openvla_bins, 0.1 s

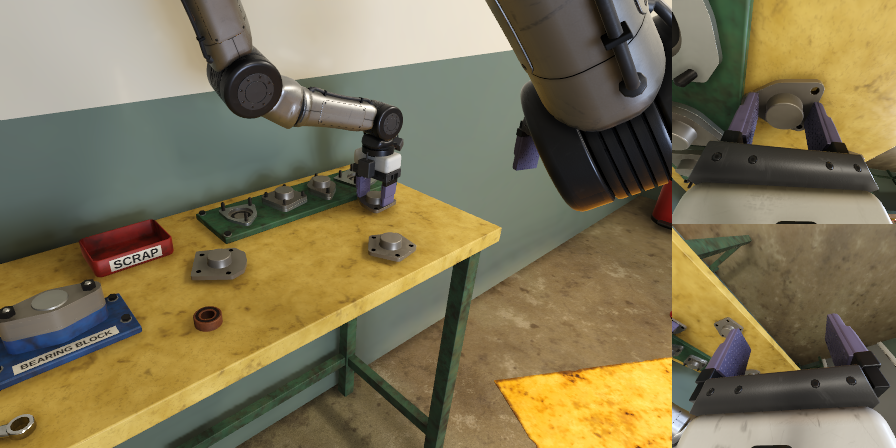R 302 -71 656, -2 88 47, 34 45 -83, 94. L 89 -67 1068, -2 88 47, 73 33 -59, 58. Base. Camera 1323, 2 -88 -47

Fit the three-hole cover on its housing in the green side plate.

128 128 128 128 128 128 255 128 128 128 128 128 128 82 128 128 128
